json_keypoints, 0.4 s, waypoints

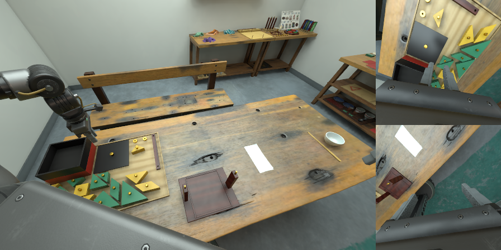R 433 -461 1210, 0 0 -100, 0 -100 0, 110. L 372 541 1043, 0 -1 -100, -71 -70 0, 24. Base. Head 16 48. Camera 126 22 1548, 64 18 -74, 27 -96 0
{"right": {"points": [432.7, -460.6, 1329.7, 432.8, -395.6, 1209.7, 432.8, -525.6, 1209.7]}, "left": {"points": [372.1, 541.3, 1162.6, 356.5, 525.0, 1042.7, 388.2, 556.1, 1042.5]}, "base": [0.0, 0.0, 0.000], "head": [0.278, 0.836]}

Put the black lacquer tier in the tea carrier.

{"right": {"points": [432.8, -461.1, 1329.3, 432.8, -396.0, 1209.3, 432.8, -526.0, 1209.3]}, "left": {"points": [331.1, 666.6, 1129.1, 325.8, 644.3, 1009.3, 336.5, 687.4, 1009.0]}, "base": [0.2, 0.0, 0.000]}
